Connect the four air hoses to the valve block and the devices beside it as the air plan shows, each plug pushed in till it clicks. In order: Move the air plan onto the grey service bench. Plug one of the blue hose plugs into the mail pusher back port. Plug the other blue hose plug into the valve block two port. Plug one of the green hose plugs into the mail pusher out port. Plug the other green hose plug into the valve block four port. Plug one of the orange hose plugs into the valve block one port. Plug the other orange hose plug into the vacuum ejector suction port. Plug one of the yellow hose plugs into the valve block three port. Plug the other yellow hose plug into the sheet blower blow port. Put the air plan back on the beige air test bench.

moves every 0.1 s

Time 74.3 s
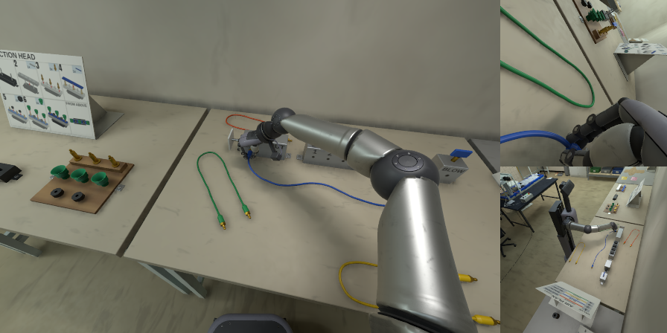C549 R498620369499598518402496520008t514525605i520543606m506547607r492536548e563563300 E500549

Rt499516495i498494497m499490495
hold
hold
hold
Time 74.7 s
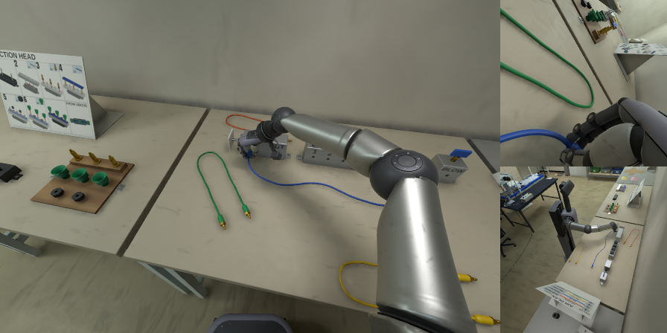C549 R498620370499598517402496520008t515526605i520544605m505548607r492536547e563563301 E500549

R500499498501500500500
R499499492500498500500
R501498490499493500500
R502497489496488501500t500513496i499495498m500491496
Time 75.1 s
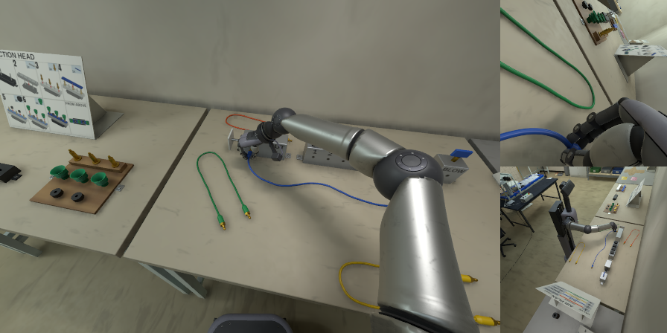C549 R498620367499598517402495518007t514526605i520543605m505547607r492536547e564562299 E500549

R504495491495485501500t500512497i499495499
R505495494495485501500
R504496496497489501500
R502498498498493500500r500500501
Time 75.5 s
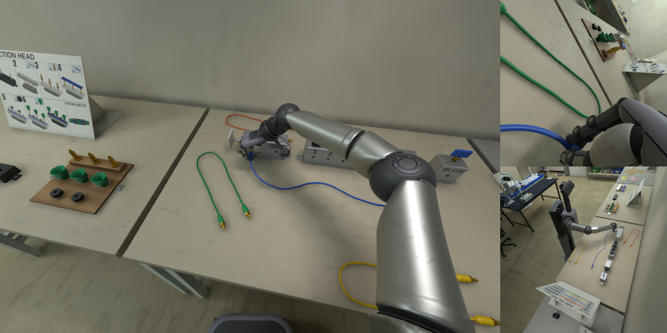C549 R499618365495599512400495503008t514525606i520542606m506547607r492536547e563565300 E500549

hold
hold
hold
hold
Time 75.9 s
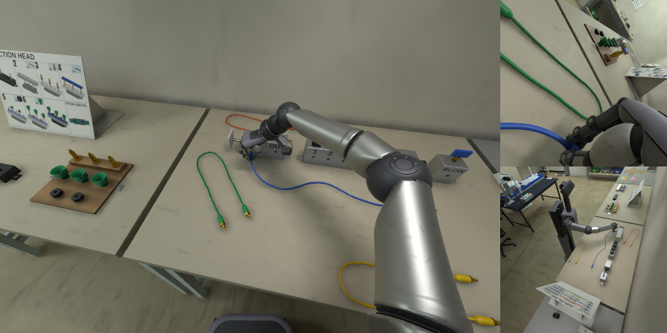C549 R499618365495599511400495500008t514524606i520542606m506547607r492536548e562565300 E500549

hold
R497498501500506500500
R495498503499512500500
R494498504499517500500
R494499504499517500500
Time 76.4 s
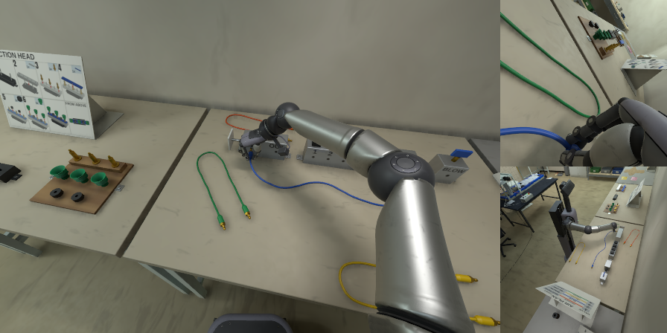C549 R499618366496599511401495510008t514524606i520542606m506547607r492536548e563564300 E500549

R495500504499513500500
R497502504
R498504504
R499504505
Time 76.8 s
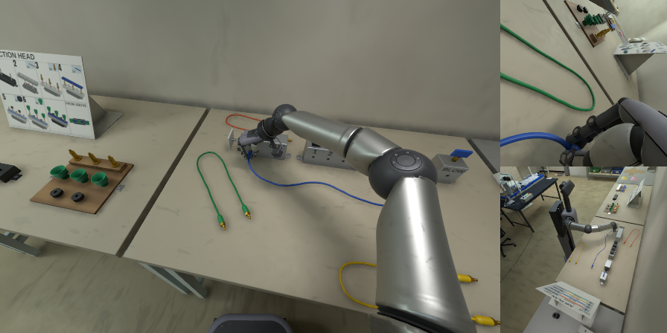C549 R498619368497599510402495521008t514524606i520542606m506547607r492536548e562563300 E500549

R499504504
R499503504
R500500504
R500497504
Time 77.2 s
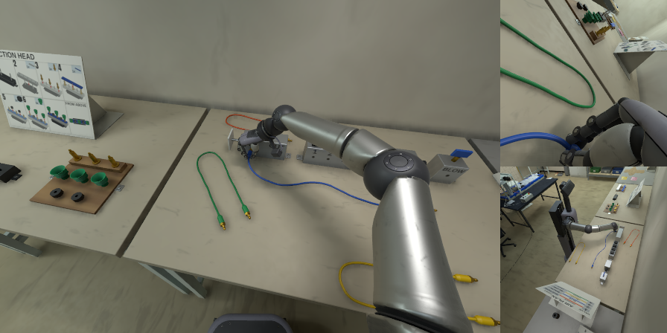C549 R498620369497599510402495521008t514524606i520542606m506547607r492536548e560564301 E500549

R501497503
Rt500515496i499495498m499491496
Rt500516496r500500499
Rt500517495i498494498m499490496
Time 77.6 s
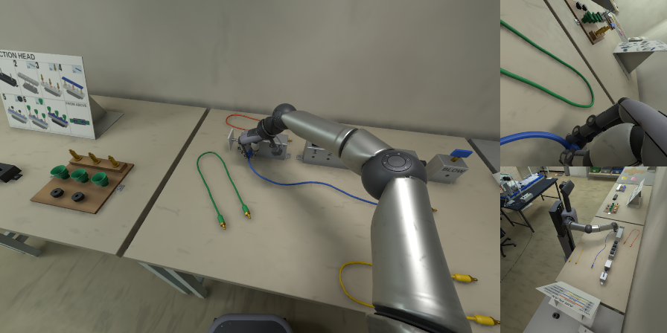C549 R498620370497599510402495521007t514525606i521542606m506547607r492536548e560564301 E500549

R500499501
hold
R500499502t500524492i497490496m498486493r500500501
R501499503t502533486i496486494m497482490
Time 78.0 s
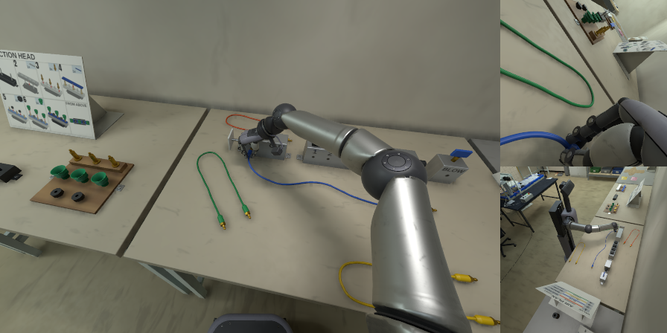C549 R498620370497599510402495521007t515525606i520542606m508547607r492536547e560564301 E500549

R502500505t502534485i495485493m496481489
R503500507r500500499
R505501510
R505501511
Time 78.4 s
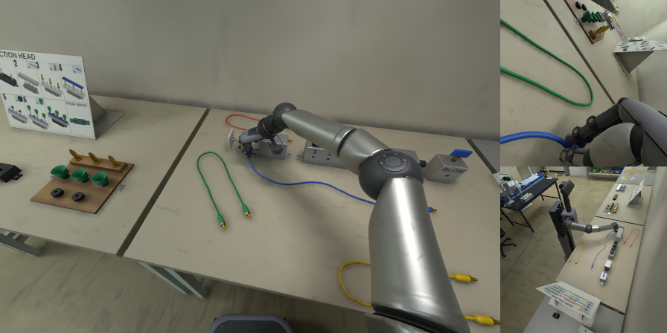C549 R498620371497600510402495521005t515526606i521541605m506547607r492536547e559565302 E500549

R506500513
R506500515
R507500515
hold
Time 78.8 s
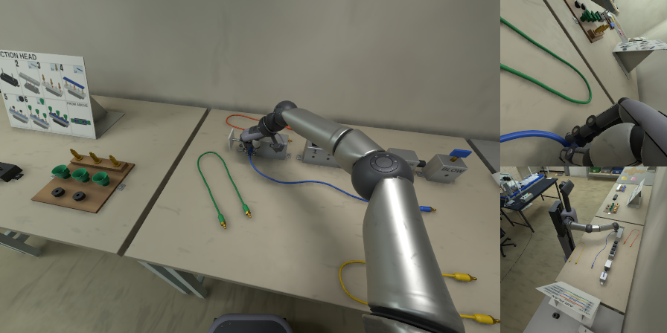C549 R499620374497600509402495520006t516526606i521542606m506547607r492536547e557566304 E500549

hold
hold
R505501510
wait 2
R503500506
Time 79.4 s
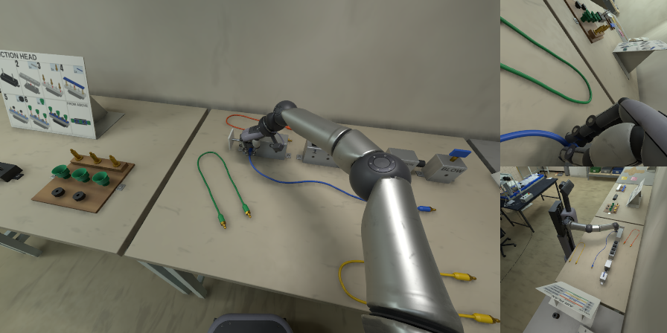C549 R499620374497600509402495520006t516526606i521542606m506547607r492536547e556567304 E500549

R500499501
R499499497
R498499493
hold
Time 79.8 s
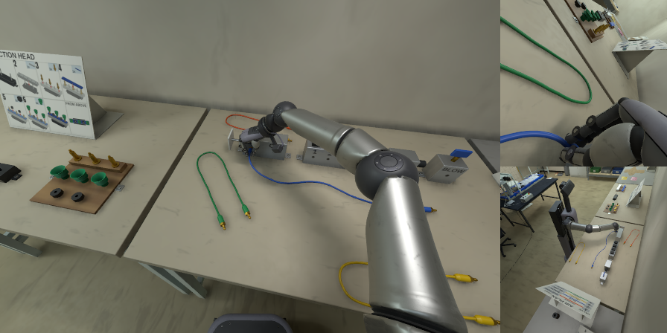C549 R498620372497599510402495521005t515526606i521541605m506547607r492536547e558565302 E500549

hold
hold
hold
R499499498t502533485
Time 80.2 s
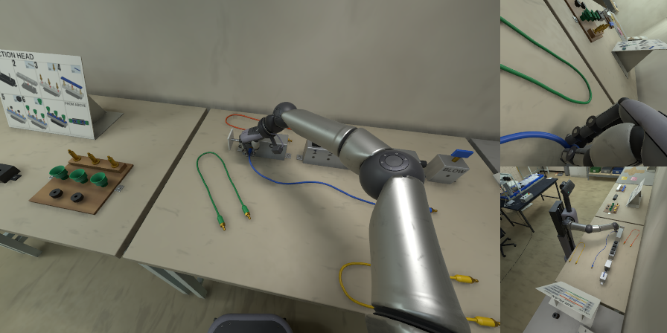C549 R498619371497599511402495521005t514526606i521541605m506547607r492536547e559564301 E500549

R500499499t501524491i498495498m499488493r500499502
R500499500t499506497i500508500m500503497r500498505
R500498499t498492499i500518500m500512498r500499506
R498493496t498490499i500519500m499515498r500500506
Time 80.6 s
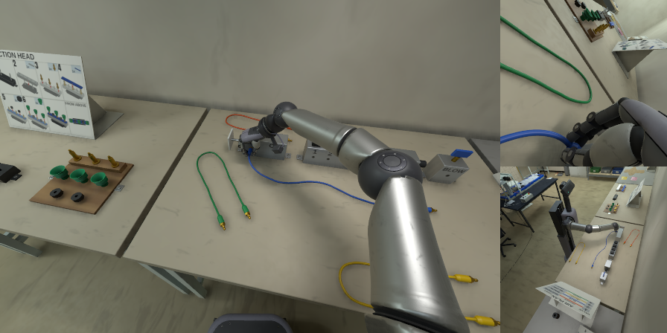C549 R499619372497599510402495521010t514526605i521547605m506551606r492535551e559565301 E500549

R497487493t498489499i499517499m498513499r500499505
R497480489t499494500i499507500m499506500e509489496
R497475487t500498500
R497474487m500499500
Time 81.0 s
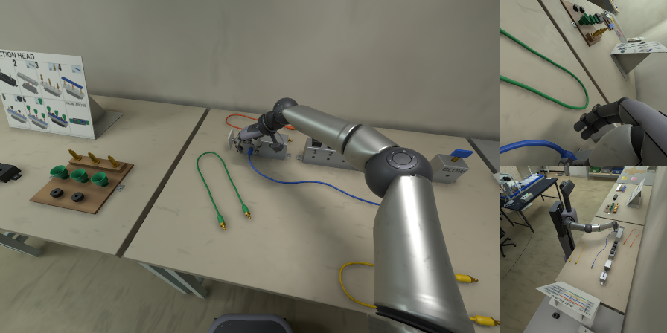C549 R498614369497599510402495521034t512516604i520562605m505563605r492534555e561561300 E500549

R497478488t500501500
R497486492
hold
R499497498
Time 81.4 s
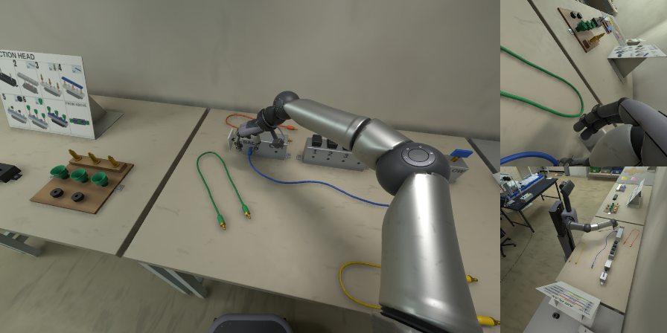C549 R497609367497599510402495521032t512517604i520562605m505562605r492534556e563558299 E500549

hold
hold
hold
B497497500
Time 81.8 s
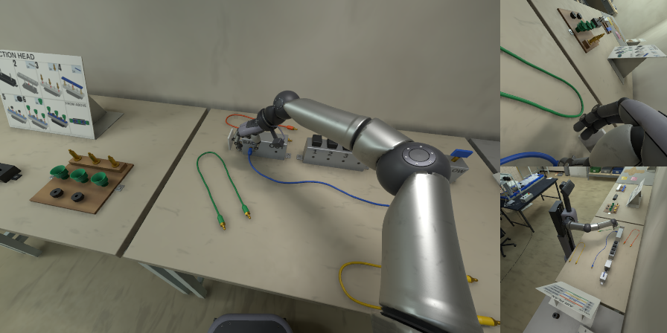C549 R497609367497599510402495521032t512517604i520562605m505562605r492534556e563558299 E500549

B488490500
B475480500
B464472501
B457467501
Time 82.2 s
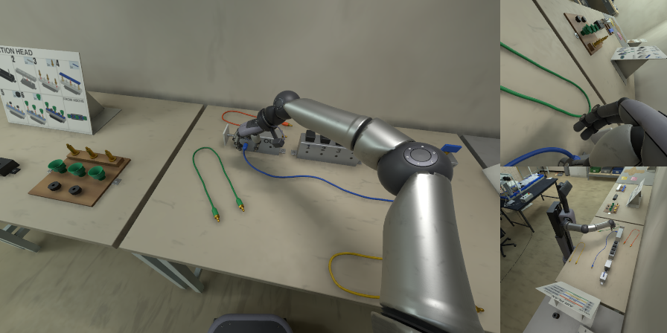C549 R498609366498599510402495521032t512517604i520562605m505562605r492534556e564557298 E500549

B456466500
B461469500
B470476500
B483486500
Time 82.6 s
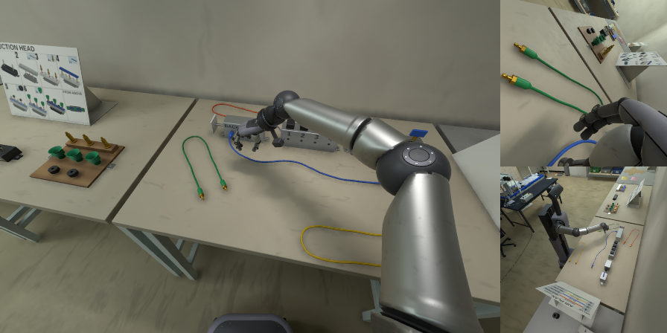C549 R497608367497599510402495521032t512517604i520562605m505562605r492534556e562558300 E500549

hold
hold
hold
hold
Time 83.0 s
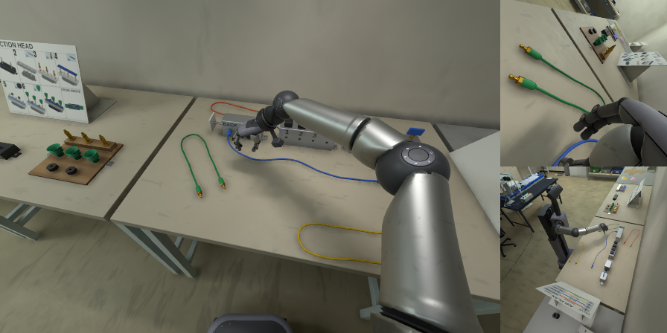C549 R497609367498599510402495521032t512517604i520562605m505562605r492534556e563558299 E500549

hold
hold
hold
hold
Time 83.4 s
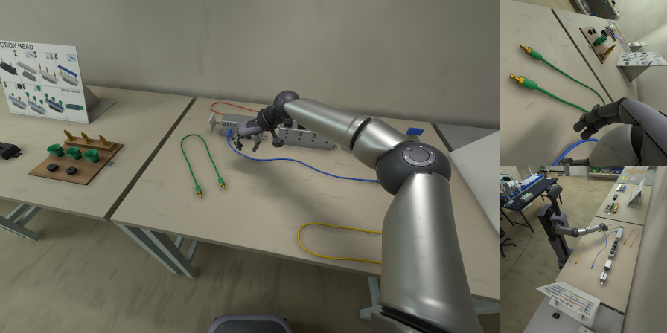C549 R497609367497599510402495521032t512517604i520562605m505562605r492534556e563558299 E500549

R510499497500504500500
R523500495501510500500
R541500493501517500500
R553500491501522500500
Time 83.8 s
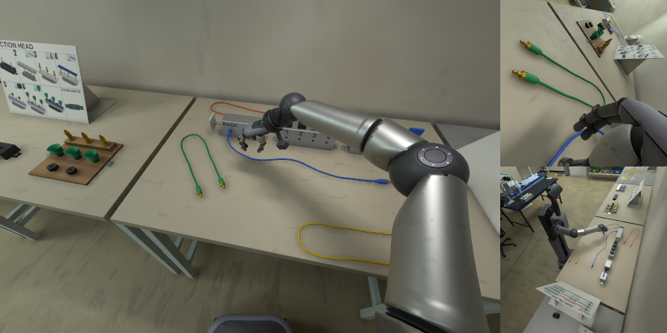C549 R503609366498599511405495529032t512517604i520562605m505562605r492534556e568556296 E500549

R563500490501526500500
R568501489501528499500
R571501488501529499500e540484462
R571501488501529499500
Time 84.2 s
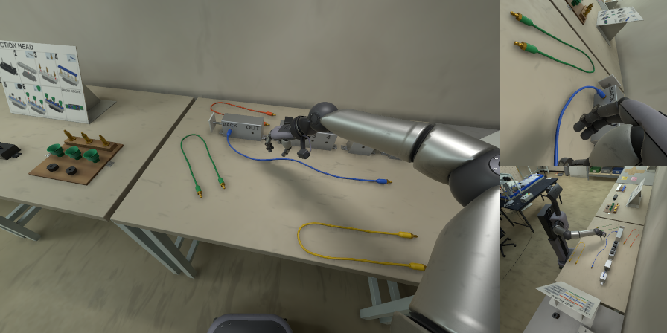C549 R522609364502599512415495553032t512517604i520562605m505562605r492534556e582549286 E500549

R571501488501529500500
R571502488500529499500
R571502489500530499500
R571501489500530499500e519491467
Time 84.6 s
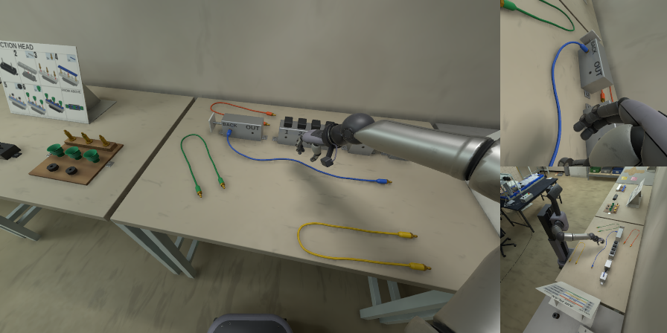C549 R548610360506599511440495580032t512517604i520562605m505562605r492534556e591545274 E500549

R572501489501530499500
R572501489501530499500
R572502489500530498500
R572502489500530498500e511500478
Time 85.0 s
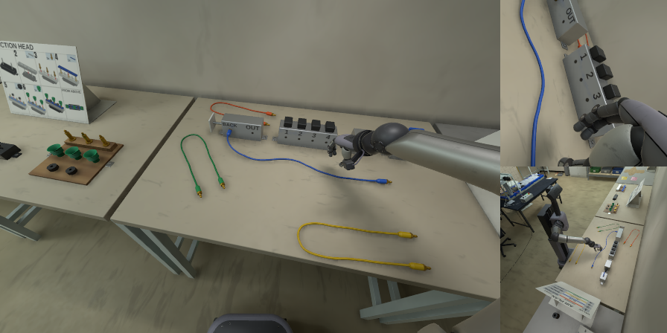C549 R571611357510599509469494595032t512517604i520562605m505562605r492534556e596543264 E500549

R572503490500530498500
R571505490500529498500
R566508491500528498500
R559511492500525498500e504505495
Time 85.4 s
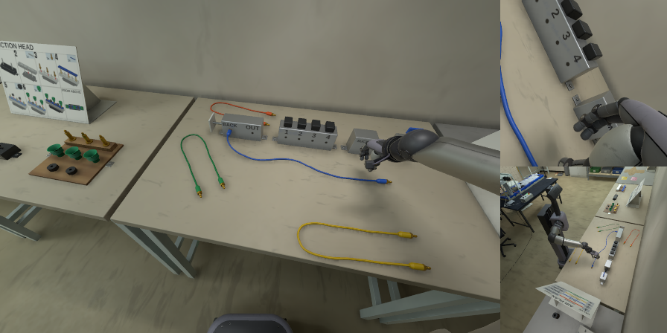C549 R592613354514599506497494600032t512517604i520562605m505562605r492534556e599544259 E500549

R547512493500520498500
R536512494500514499500
R522508496500508499500
hold
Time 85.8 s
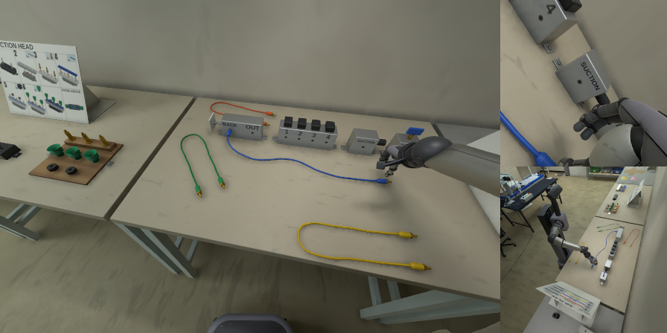C549 R608617351516599503519494598032t512517604i520562605m505562605r492534556e600546258 E500549

R503501499
hold
hold
R495508497
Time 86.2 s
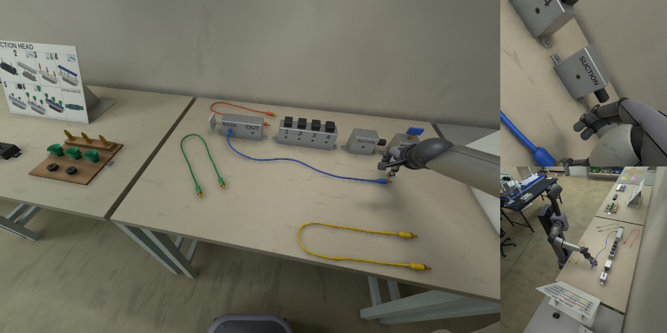C549 R609617351516599502520494598032t512517604i520562605m505562605r492534556e600546258 E500549

R491516495499500500500
R490523493
R491525494
R494523495
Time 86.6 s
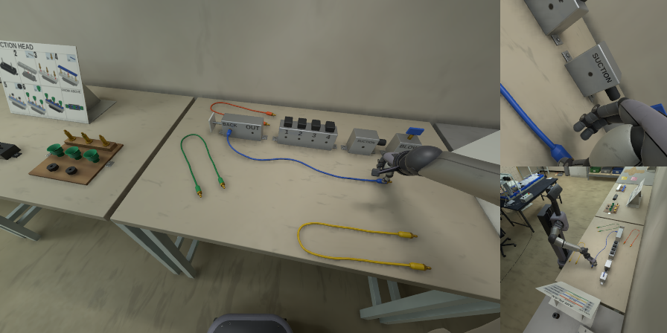C549 R607622350516599502520495598032t512517604i520562605m505562605r492534556e600547259 E500549

R496519497
R498512499
hold
R499501500
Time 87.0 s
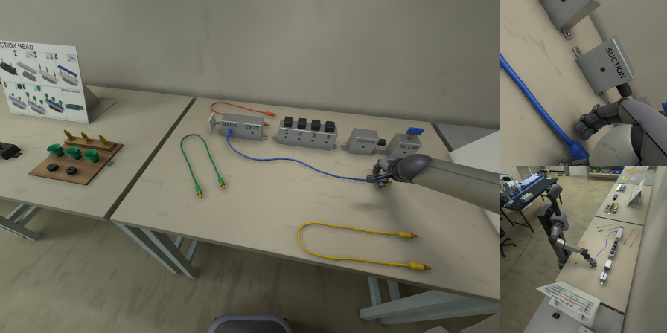C549 R606628349516599501520495598033t512517604i520562605m505562605r492534556e600548261 E500549

hold
hold
Rt501505500i500495500m500495500
hold
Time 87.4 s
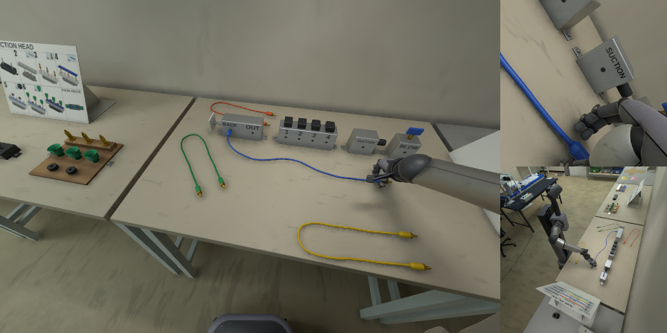C549 R606628349516599501520495598031t512517604i520561605m505561605r492534556e600548261 E500549

Ri500495500
Rt501504500i500494500m500495500
Rt501504500i500495500m500495500
Rt501504500i500494500
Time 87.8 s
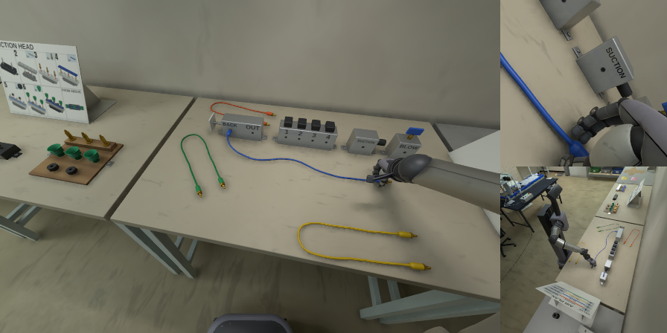C549 R606628349516599501520495598021t512521605i520554606m505555605r492534556e600548261 E500549

Rt500505500i500494500m500495500
Rt500505500i500494500m500495500
Rt500505500i500494500m500495500
Rt501501500i500494500m500499500
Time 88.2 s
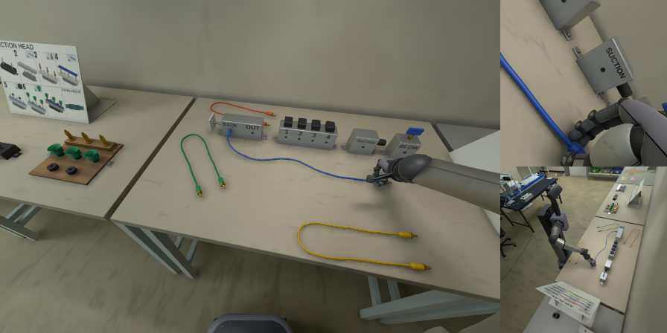C549 R606628349516599501520495598012t512524605i520547606m505550606r492534556e600548261 E500549

Rt501503499i500497499m500499499
Rt501507498m500497498r500500499
Rt501512497i499497498m500495498r500500497
Rt501514497i499495498m500494498
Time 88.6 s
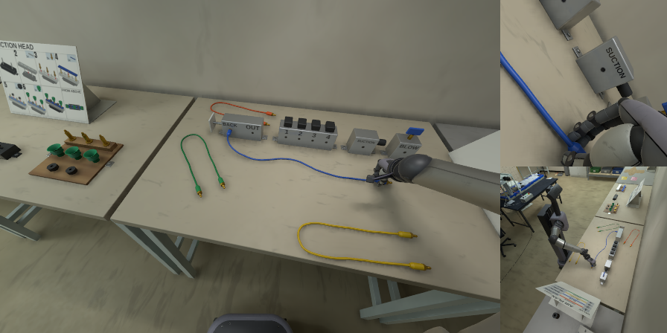C549 R606628349516599501520495598010t512525604i520545605m505550605r492534555e600548261 E500549

R499497500
R499491500t501512497r500500498
R499482500t501510497i499496498r500500498e502496492
R499472500t501509498i499496499r500500498
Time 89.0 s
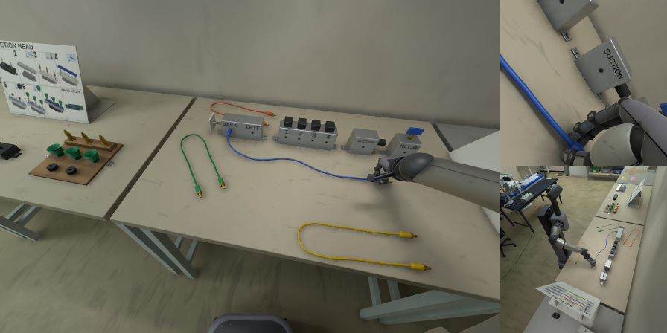C549 R606627349516599501520495598009t512526605i520545605m506550606r492534552e600547260 E500549

R499467499r500500498
R499466499r500500498
R499472500
hold
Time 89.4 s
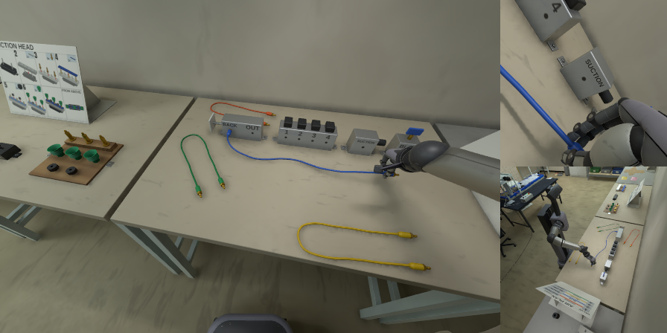C549 R606617349516599502520495598009t513526605i520545606m506550605r492534549e600545257 E500549

Rr500501499
hold
hold
B500499501
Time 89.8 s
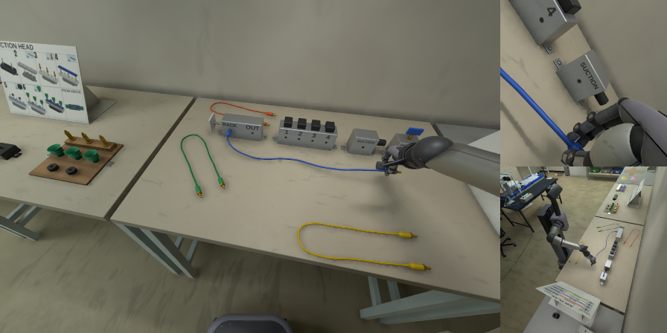C549 R606615349516599501520495598009t513526605i520545606m506550605r492535549e600544256 E500549

Rr500501499 B500493511
R499499499 B500482529
B501470546
B501463555
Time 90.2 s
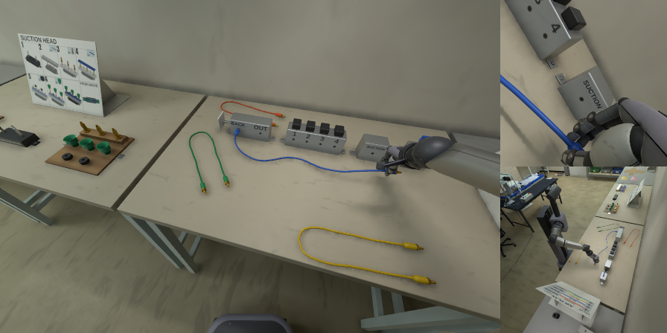C549 R606614349516599502520495598009t513526605i520545606m506550605r492536548e599544254 E500549

B501463555
B501471544
B501484526
hold
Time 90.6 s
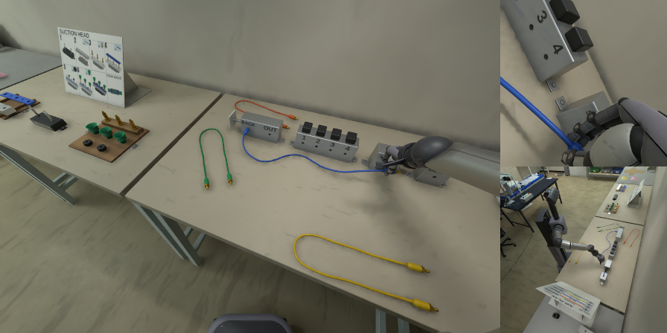C549 R605615349516599501520495598009t513526605i520545606m506550605r492536548e598544256 E500549

hold
hold
hold
hold
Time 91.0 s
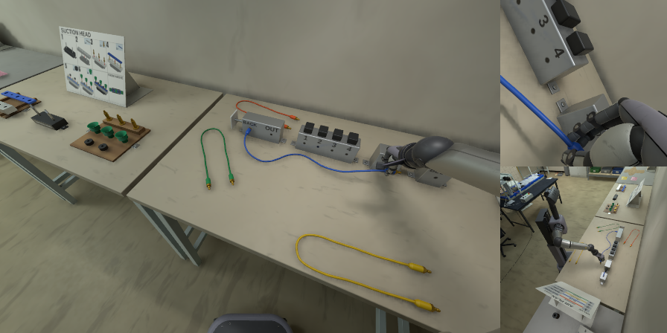C549 R606615349516599501520495598009t513526605i520545606m506550605r492536548e600544256 E500549

hold
hold
R488499502500494500500
R477499505500487500500
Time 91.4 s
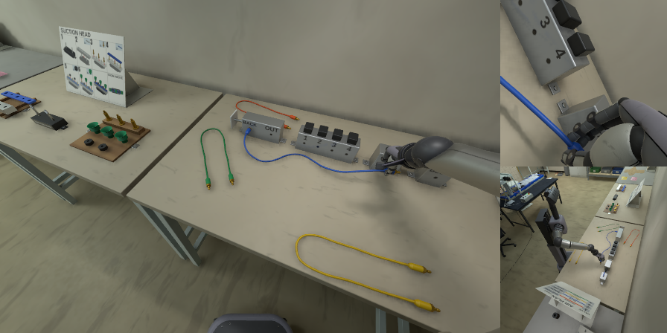C549 R605615349516599502519495598009t513526605i520545606m506550605r492536548e600544256 E500549

R464500508500478500500
R455500510500473500500
R449500511500469500500
R447500512501467500500
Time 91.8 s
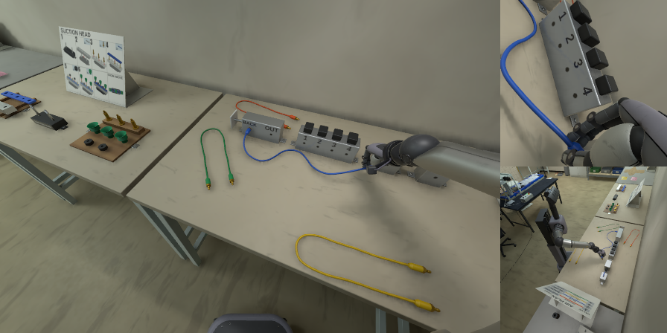C549 R590615353515599506488496599009t513526605i520545606m506550605r492536548e599544259 E500549

R446500512501466500500t501511497i498495498m499494498
R446501512501466500500t501512496m499493498
R445500513500466501500t501513496i498494498
R445500513500466501500m500493497
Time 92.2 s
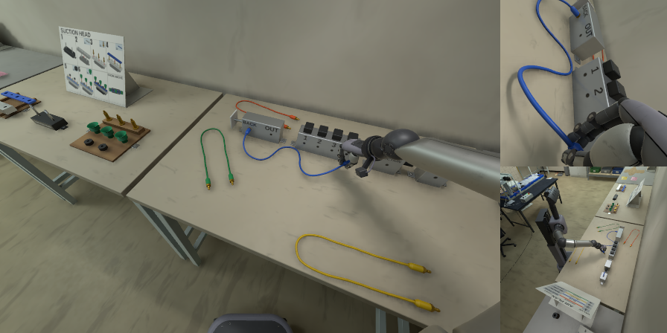C549 R573615357512599511453495588008t513526605i520545606m505549606r492536548e598548264 E500549

R445501514500466501500t501513496r499501499
R448502515500467500500
R456504518501469500500
R467506522501473500500
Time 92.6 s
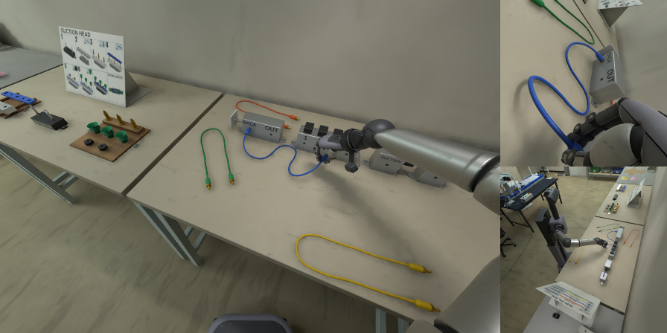C549 R559616362508599514428496569008t513526605i520544606m505549606r491537547e595553273 E500549

R481509523501481501500
R493509521500488501500
R499507514
hold
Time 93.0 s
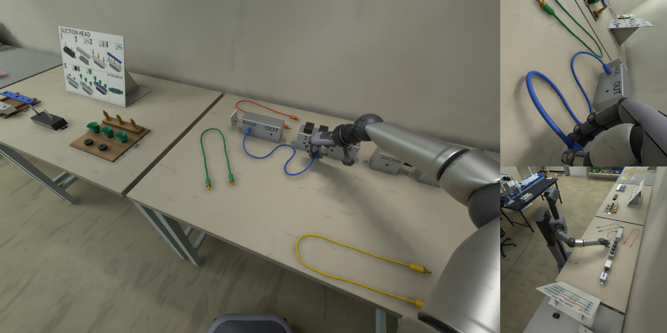C549 R555619369504599515417495555008t513526605i520544606m505549606r491537547e590559281 E500549

hold
R499499500501500500500t501510497i499496498m500494497
hold
Rr500499501
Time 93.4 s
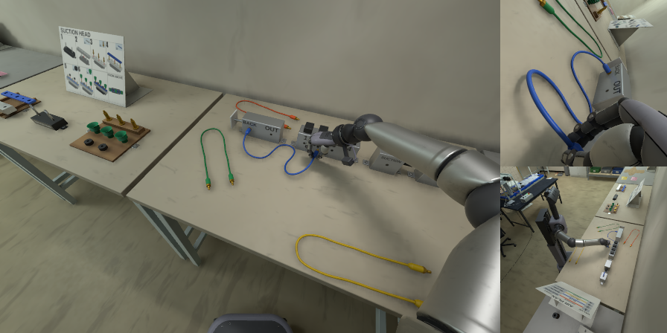C549 R555620369504599516416495555009t513526605i519544605m506549606r491537547e590559282 E500549

Rm499494498
hold
R500498499501498499500
R501497500503495498500
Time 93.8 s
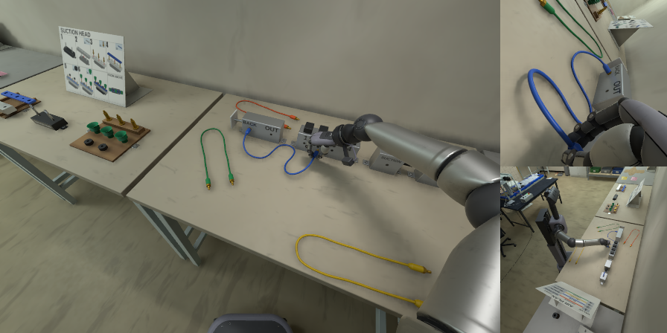C549 R555619369504599516416495554009t513526605i519545605m505549606r491536548e590559282 E500549

R501497500504492498500
R502497501505489498500
R502498501504490498500
R502500502
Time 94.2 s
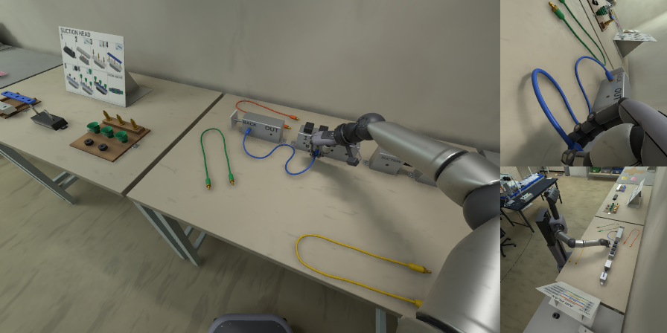C549 R556619370504598521411494544009t513526605i519545605m505549606r491536548e590561282 E500549

R502501503
R501502504
R501503504
R501503504
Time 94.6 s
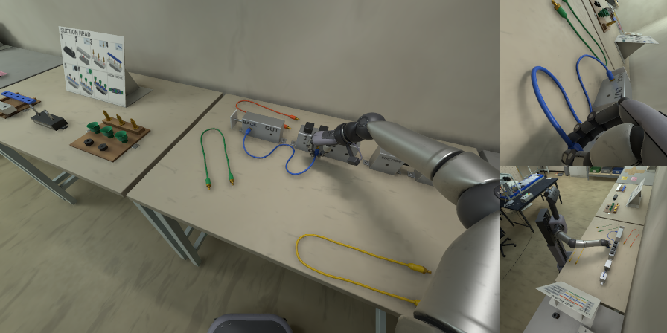C549 R557620371504598522410494543009t513526605i519545605m505549606r491536548e589562283 E500549

R501502503
R501499504
hold
R500497502
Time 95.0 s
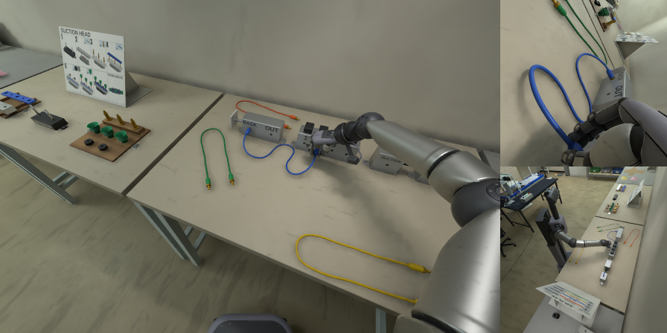C549 R557620372504598522410494543009t513526605i520545605m505549606r491536548e588562284 E500549

hold
Rt500512497i499495498
Rt501513497i499494498m500493497
Rt501514496r500501499
R500499501t501516495i499493497m499491496
